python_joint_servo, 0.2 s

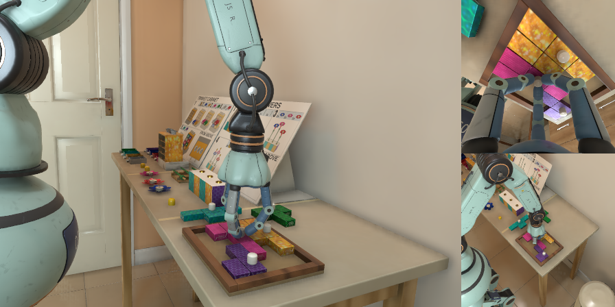R joints 15 29 126 9 19 56, 352 -95 37, -1 2 -100, 17 -98 -3, 13, tips 0 -15 145, 13 7 144, -12 7 144. Torso joints 280. Base. Camera 82 -620 285, 41 89 -18, 91 -41 4
arm.servo_j([0.259, 0.503, 2.203, 0.165, 0.330, 0.982])
arm.gripper.move(0.013)
arm.move_thumb(0.000, -0.015, 0.145)
arm.move_index(0.013, 0.007, 0.144)
arm.move_middle(-0.012, 0.007, 0.144)
torso.move(0.280)
base.move(0.000, 0.000, 0.000)

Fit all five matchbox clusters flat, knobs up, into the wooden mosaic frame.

arm.gripper.move(0.018)
arm.move_thumb(0.000, -0.018, 0.145)
arm.move_index(0.014, 0.008, 0.144)
arm.move_middle(-0.013, 0.008, 0.144)
